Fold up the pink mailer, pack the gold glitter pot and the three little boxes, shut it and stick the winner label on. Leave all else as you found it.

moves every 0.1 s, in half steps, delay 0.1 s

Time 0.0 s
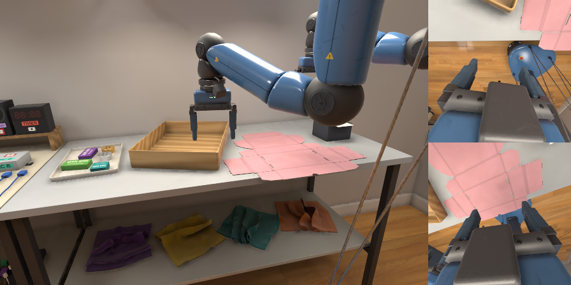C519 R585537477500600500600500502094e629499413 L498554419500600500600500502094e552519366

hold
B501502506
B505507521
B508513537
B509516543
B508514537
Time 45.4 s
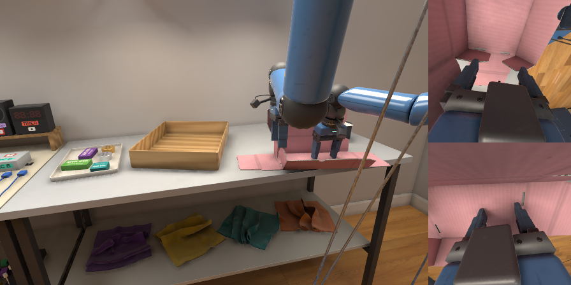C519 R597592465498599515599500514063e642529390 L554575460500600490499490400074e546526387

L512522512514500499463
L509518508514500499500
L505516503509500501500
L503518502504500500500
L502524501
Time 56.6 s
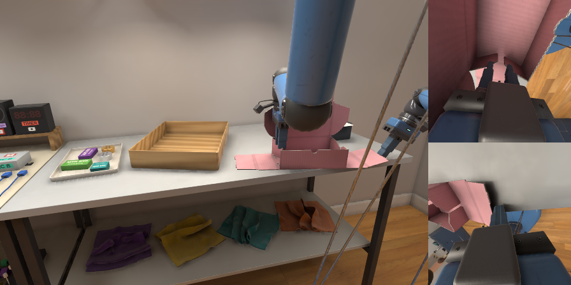C519 R646591461452588501588548498000e652530384 L557579463500600501499501400028e546527384

hold
hold
R485500502500500507500
R472498504500498516500
R475488503499498528500
R480478502501500536500
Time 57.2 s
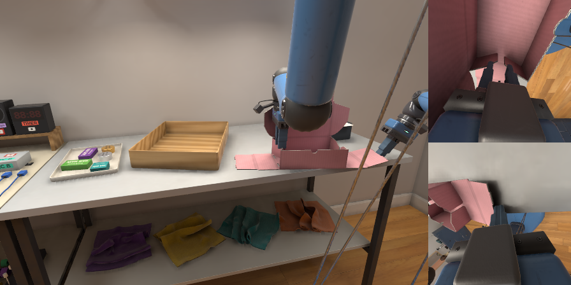C519 R643591461445584501584555499000e653530385 L556578463500600501499501400029e547527384

R482470503502500534500
R480464502501500529516
R475464503499500525500
R470466503500500523536
R466464502501500522500
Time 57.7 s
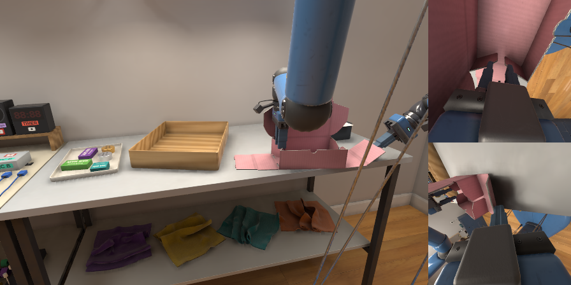C519 R638582461425566501566575499000e654529387 L556579463500600501499501400029e546527384

R458464503500500519540
R454470502501500514538
R451478503500500512538
R444486503499500509500
R441494504499500509500
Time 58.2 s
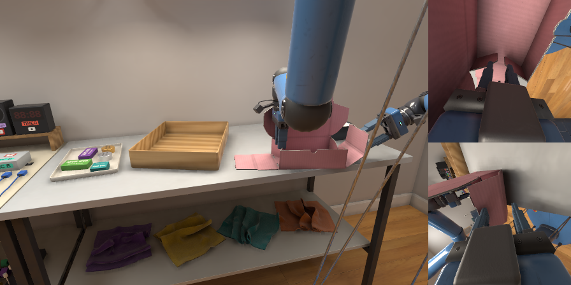C519 R625573461415552502552585499065e652530384 L556578463500600501499501400030e546527384

R441504504502500508500
R447510503500500507500
R464508501500500504500
R483506501
R493502500
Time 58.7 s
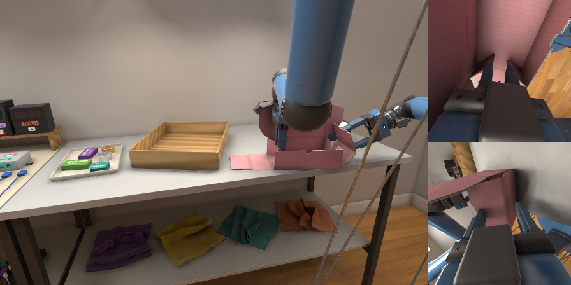C519 R612574461412547502547588499068e651530383 L556579463500600501499501400030e546527384

hold
R499502502
R499502502
R497502501
R488500500
R478500501
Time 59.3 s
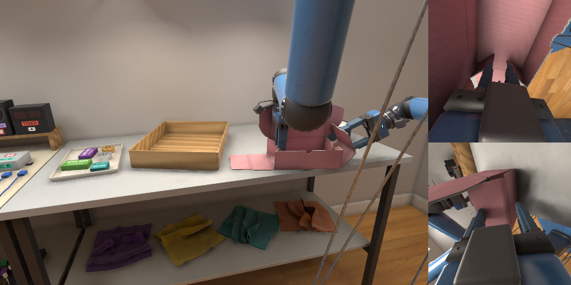C519 R612574461412547502547588499068e651530383 L556579463500600501499501400030e546527384

R474502500
R472502499500500500497
R462502500499500497500
R454504502500500488490
R464512501499498467500
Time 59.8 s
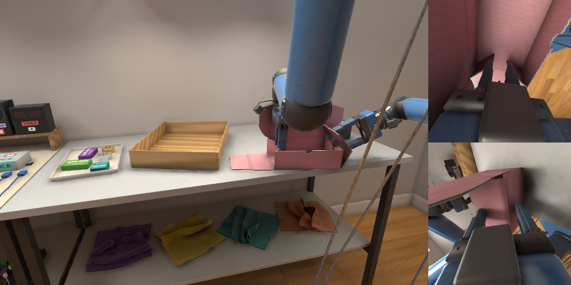C519 R605574461412547502547588499068e651530382 L556579463500600501499501400030e546527384

R477518500497498447487
R486524501497500435500
R489526503497500432494
R493526503497500432500
R496528502498500433500
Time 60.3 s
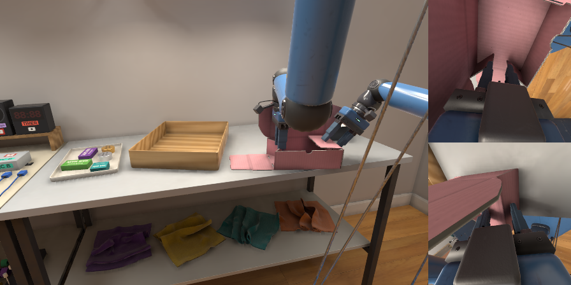C519 R599578461445583501583555499045e649530383 L556579463500600501499501400030e547527383

R499534502497500440500
R504536500496500449500
R507534500498500461500
R509532501500500474460
R511524502499500486460
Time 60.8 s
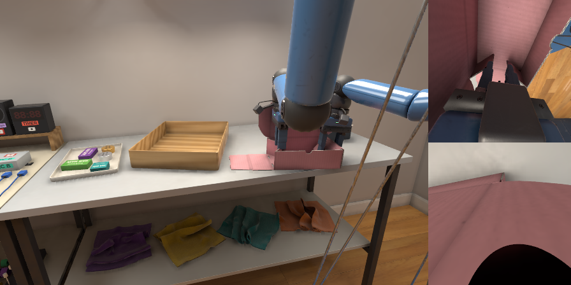C519 R599587461493600500600507498045e642529392 L556579463500600501499501400030e546527383

R512512500500500496460
R512504500500500500463
R504500500
R499500502
R499498502
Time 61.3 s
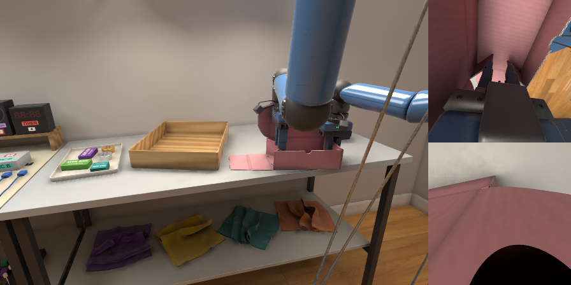C519 R602590461500600500600500498013e642528392 L556579463500600501499501400030e547527383

R499496502
R499494502
hold
hold
hold
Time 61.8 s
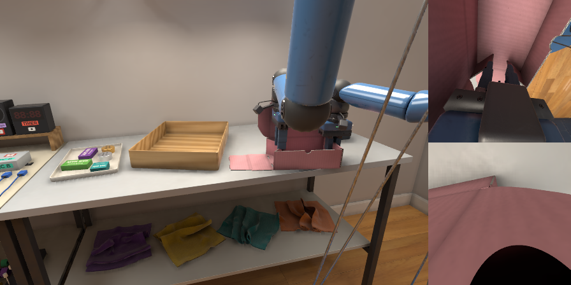C519 R602589461500600500600500498013e642528392 L556579463500600501499501400030e546527383

R499504502
R499512502
R500514500
R500522500
R500528500
R500536500
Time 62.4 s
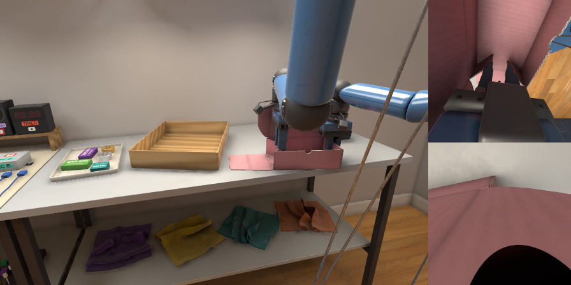C519 R602590461499600500600501498013e642528392 L556579463500600501499501400029e547527384

R500542500
R499540497
R499534497
hold
hold
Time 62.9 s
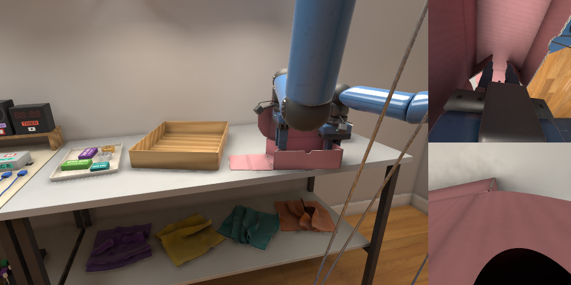C519 R602592462499600501600501498013e642528393 L557579462500600501499501400030e547527384

R502522497 L498490496
R502516497 L497466493498498499470
R502514497 L490448496500484496500
L486442501502468489500
L485456505503450483500
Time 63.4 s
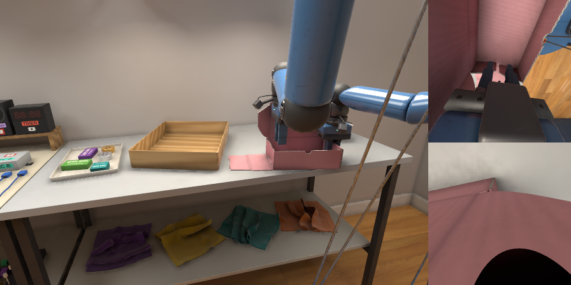C519 R602592462499600501600501498013e642529392 L555571461502600501508501400015e546527383

L487476511505436480500
L487486513505432480500
L490486513505430480500
L490484513506430478500
L489484514505430477500
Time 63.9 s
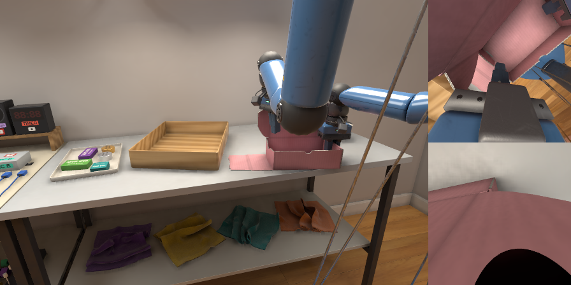C519 R602592462499600501600501498013e642528392 L552564464517598513565499424000e543528379

L489486514505432477500
L489486514506432478500
L490486513505430480500
L487484513504436479500
L476492516499464483500
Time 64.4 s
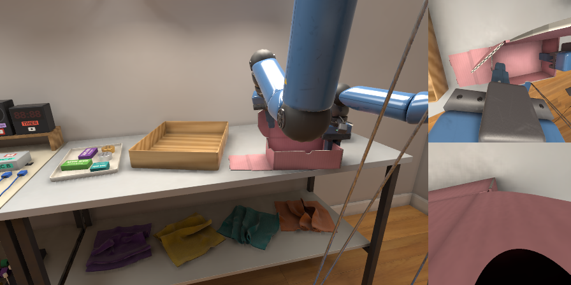C519 R602592462499600501600501498013e642528392 L548559467522592533597484479000e543529372

L464500520493496489500
L462502528490512489500
L465500537488516488500
L473500544487516487500
L481502550487518487500
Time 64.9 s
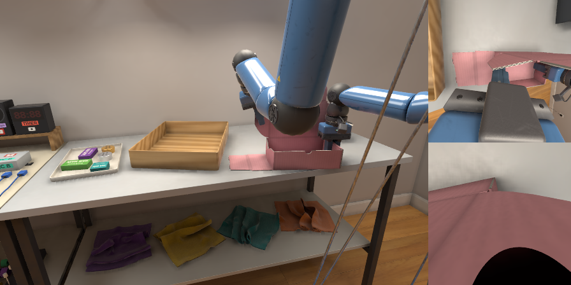C519 R602592462499600501600501498013e642528392 L540559473532591527594472483000e539527383

L491504549488520488500
L499504544487522490500
L508502540486522492500
L516502538486522492500
L526502535486522492500
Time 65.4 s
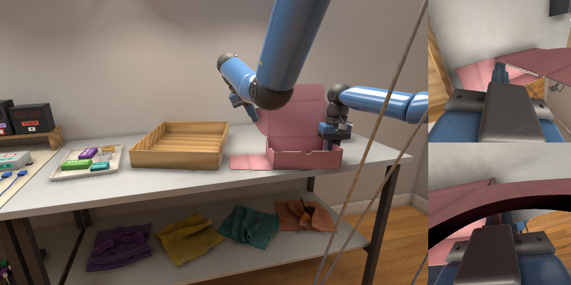C519 R602592462499600501600501498013e642528392 L539559486547588506585457469000e531516409

L532502529488520493500
L523502516491512495500
R502514497 L506502506
L477500500
L454498495502496501500
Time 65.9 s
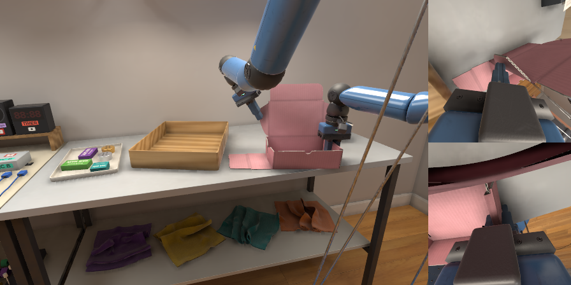C519 R602592462499600501600501497013e642528392 L543560491551586492578450462000e530509418

L444496484505482508500
L448498470507466516500
L456498461507458519500
L465498462507458519500
L476500474504470512500
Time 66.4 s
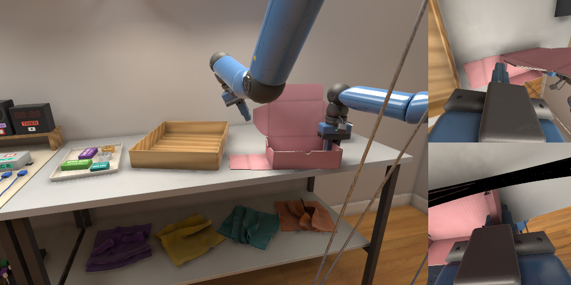C519 R602592462499600501600501498013e642528393 L529558483540591510591462482000e530520401

L488500488501484505500
L494500499501492503500
L499502502
hold
hold
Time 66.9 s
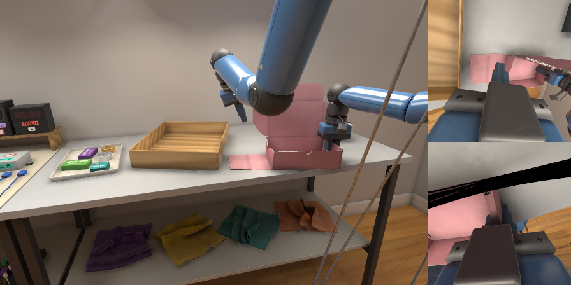C519 R602592462499600500600501498013e642528393 L527558481534593516594466493000e531522398

R502508497
R504502498 L499502497499500502500
R511502502498498499500 L498512480493494512500
R519502507498496499500 L499522460486488522500
R531500514498494499500 L500524451486484527500
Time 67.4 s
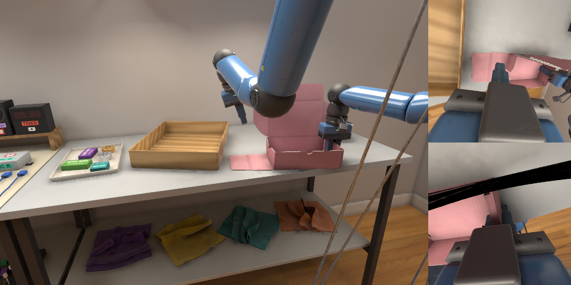C519 R604592463500600500600500500013e642528392 L526561476526596512597474499000e534523395

R543500522500490500500 L499524452485484528500
R552502530500488500500 L500528458483484527500
R556502532500488500500 L502534462484486526500
R552502530500488500500 L502540466489490519500
R545502525500490500500 L504546470495494509500
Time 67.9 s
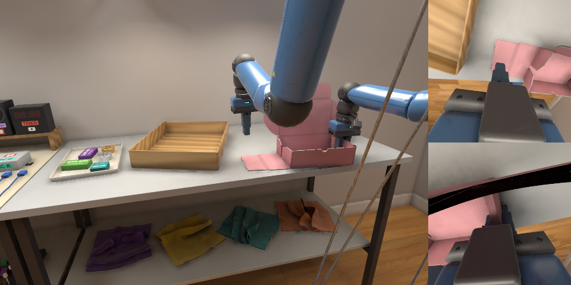C519 R616592470499600500599501510013e644528395 L526568465502600501599497513000e539526388

R535502519500492500500 L508550475498498503500
R523502512501494498500 L511554481
R510506506 L511556486
R502508504500500500500 L510552487
R502512501 L505532491
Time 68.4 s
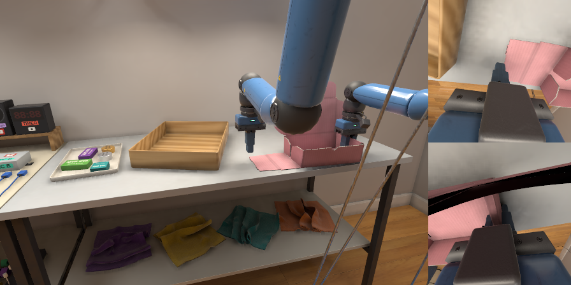C519 R622592473500600500599500516013e645528397 L529584459500600500599500515000e541528380

R502514501
hold
hold
L519456495504496490500
L538414488506494478500
L559414484509492470500
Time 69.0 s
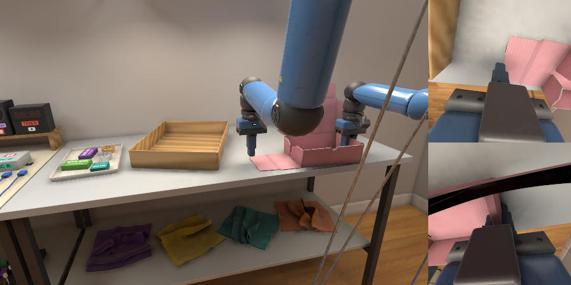C519 R622592473500600500599500516013e645528397 L531581458503600501599497516000e541528379

L579434485510488464500
L599464488512488458500
L608488491513488456500
L613500492513486456500
L615502493514486457500
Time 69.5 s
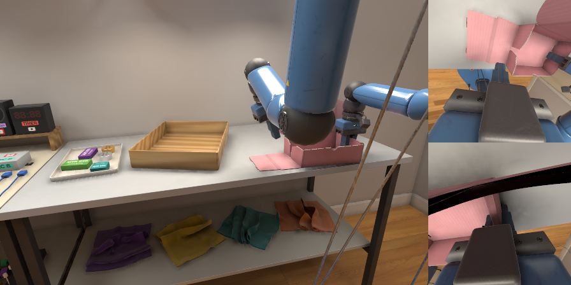C519 R622592473500600500599500516013e645528397 L556567454539591516588459524000e543530365

L615502493514488457500
L613502492513488456500
L613502492513486456500
L614502494514486457500
L611504498513488459500
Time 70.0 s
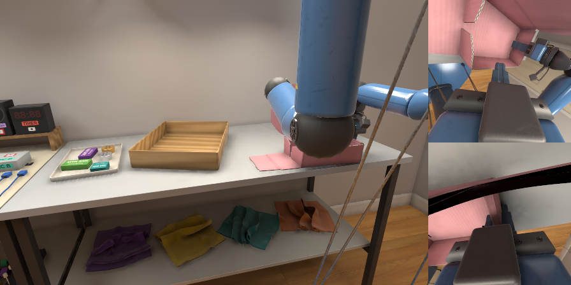C519 R622592474500600500599500516013e645528397 L587567451567566534561425526000e543529351

L607506505511488462500
L595510518507492476500
L581512528
L577514535
L573516538
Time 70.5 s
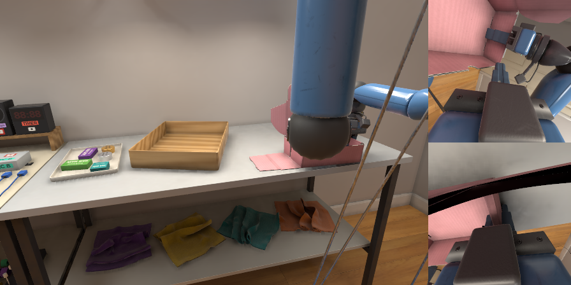C519 R622592474500600500599500516013e645528397 L613569455577548543542412523000e543530358

L557516533
R500516500 L539514524
L520514513
L509514505
L502516504
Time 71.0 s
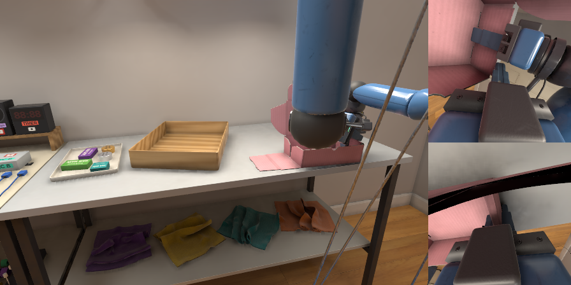C519 R622592474500600500599500516013e645528397 L625573461577548543542412523000e546530366

L504520505
L504526505
L506530506
hold
hold
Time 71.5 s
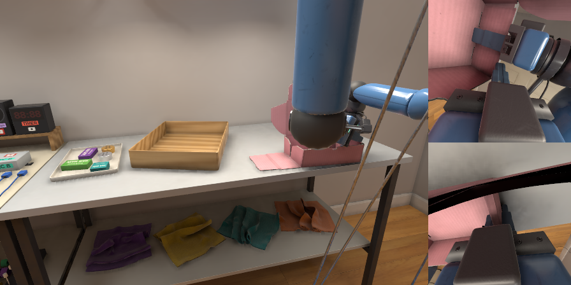C519 R622592474499600500599501516013e645527398 L625574461578546544540411522000e546530366

hold
R500510500500500500507
R500508500
R500506500 L506530506
L506532506
L506534506
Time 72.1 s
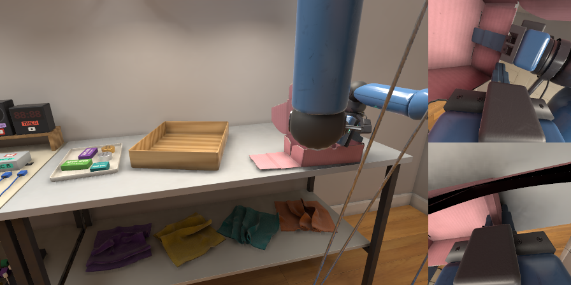C519 R623592474498600500599502516013e645528398 L625574461578545543540411522000e546530366

hold
hold
hold
hold
R498504499499500497510 L503530507
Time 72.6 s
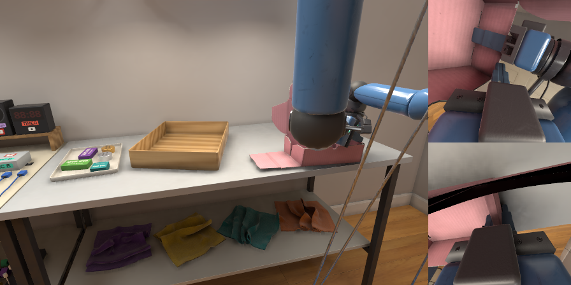C519 R623592474498600500599502516013e645528398 L625574462578545543539411522000e546530366

R498502499 L501524505
L500522504
L500520504
L500518504
R500502504
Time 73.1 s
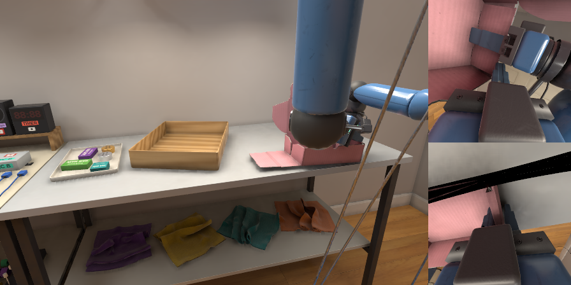C519 R623592473500600500599500516023e645528397 L625574462578546543540411522000e546530366

R499496509
R497488512
R499484513
R499486513
R501492510
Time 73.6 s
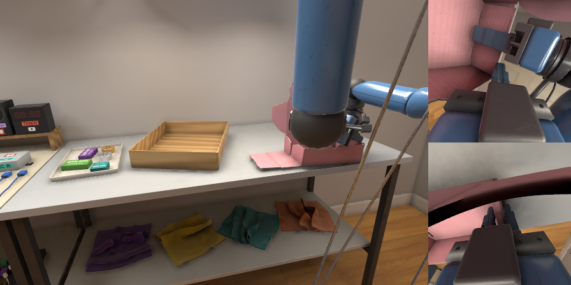C519 R622590475500600500599500516023e644527399 L625574462578546543540411522000e546530366

hold
R501502503
hold
hold
hold
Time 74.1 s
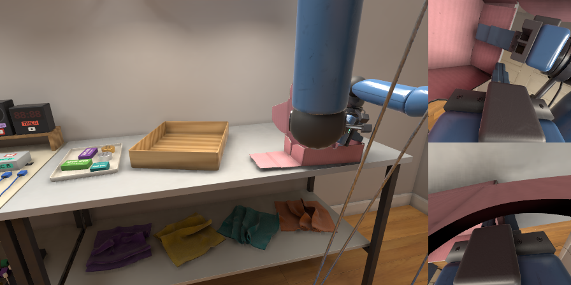C519 R622588476500600500599500516023e644527399 L625573462578546543540411522000e546530366

hold
R502504504
hold
hold
hold
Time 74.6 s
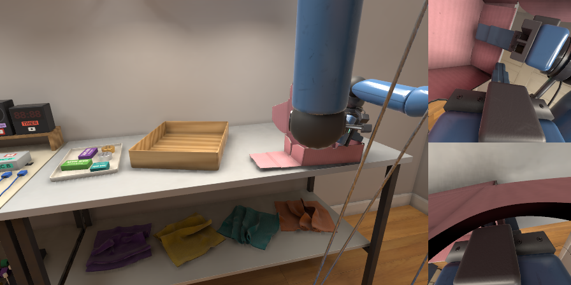C519 R622589476500600500599500516023e644527399 L625574462578546543540411522000e546530366

L499508502
R501502503500500500491 L490494496
L458474484
R501498498 L426456471500504504500
L422462478507524516500
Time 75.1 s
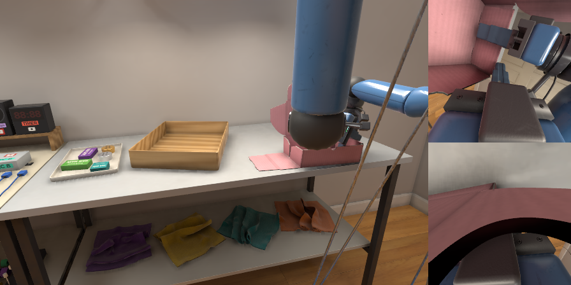C519 R622589477500600500599501516023e644527399 L621571461577548543542412523000e544530363

L433478499517546529540
R499500502 L438488514520554536540
L439492519519556538540
L438494521516558538540
L437494518518558539540
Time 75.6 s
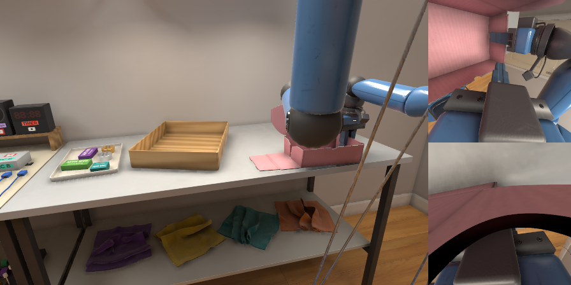C519 R622589476500600500599500516014e644527399 L600565460573566517568428486010e545529373

L440498515519558538540
L444502511519556538539
L452504510519556538500
L459508510518558539500
L460510508518556539500
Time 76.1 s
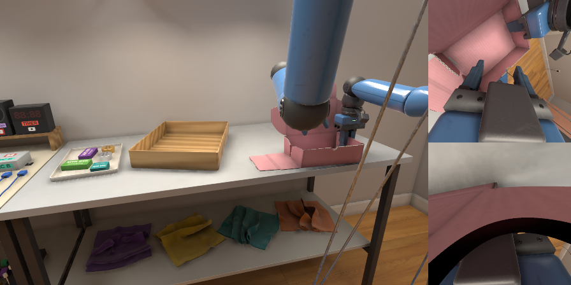C519 R622588476500600500599500516014e644527399 L585565464549587497567460437071e547526388

L461510507518556537500
L461512507518556537500
L461514507519556538500
L462514505520554536500
L467516504518548532500
